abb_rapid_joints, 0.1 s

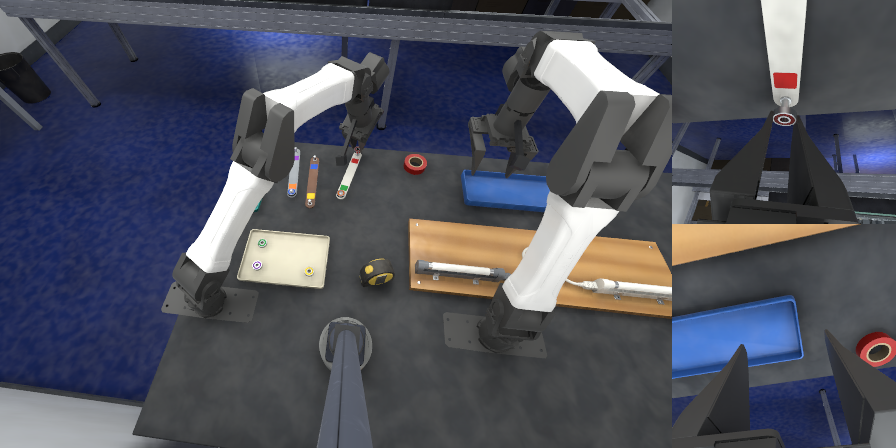R joints 0 26 74 82 89 -1, 396 -296 118, -2 2 -100, -2 100 2, 75. L joints 32 55 44 57 93 7, 526 17 34, 37 -17 -92, 41 91 0, 21. Camera -92 8 630, 52 6 -85, 11 -99 0
T_ROB_R: MoveAbsJ [0.3,25.8,73.7,81.9,89.0,-0.8], vmax, fine, tool0;
T_ROB_R: g_MoveTo 75.0;
T_ROB_L: MoveAbsJ [31.6,55.0,44.3,57.1,92.8,6.7], vmax, fine, tool0;
T_ROB_L: g_MoveTo 20.7;

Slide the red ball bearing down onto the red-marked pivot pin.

T_ROB_L: MoveAbsJ [31.6,55.1,44.8,56.4,92.8,6.7], vmax, fine, tool0;
T_ROB_L: g_MoveTo 10.7;
